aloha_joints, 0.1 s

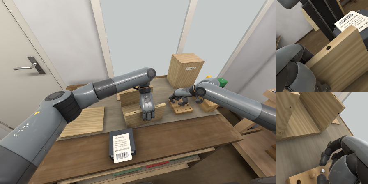R joints 11 81 -20 116 87 -49 -14, 528 -321 69, 0 0 -100, 74 68 0, 7, tips 17 30 107, 25 63 109, 6 44 75, -13 40 67. L joints 77 16 -66 75 115 -100 -98, 446 -91 93, -4 0 -100, 99 11 -4, 13, tips 17 -30 124, 25 -60 125, 6 -59 124, -13 -58 122. Torso joints 634. Base. Head -8 43. Camera 133 -12 574, 73 -10 -68, -14 -99 0
[1.344, 0.287, -1.154, 1.316, 2.002, -1.749, -1.705, 0.14, 0.017, -0.030, 0.124, 0.025, -0.060, 0.125, 0.006, -0.059, 0.124, -0.013, -0.058, 0.122, 0.186, 1.408, -0.348, 2.018, 1.513, -0.857, -0.252, 0.07, 0.017, 0.030, 0.107, 0.025, 0.063, 0.109, 0.006, 0.044, 0.075, -0.013, 0.040, 0.067, 0.634, 0.000, 0.000, 0.000, -0.137, 0.749]

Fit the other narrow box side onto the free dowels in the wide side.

[1.356, 0.297, -1.135, 1.329, 2.016, -1.764, -1.685, 0.16, 0.017, -0.028, 0.123, 0.025, -0.062, 0.125, 0.006, -0.061, 0.124, -0.013, -0.060, 0.122, 0.177, 1.395, -0.362, 2.013, 1.492, -0.841, -0.256, 0.07, 0.017, 0.030, 0.107, 0.025, 0.063, 0.109, 0.006, 0.044, 0.075, -0.013, 0.040, 0.067, 0.635, 0.000, 0.000, 0.000, -0.137, 0.748]
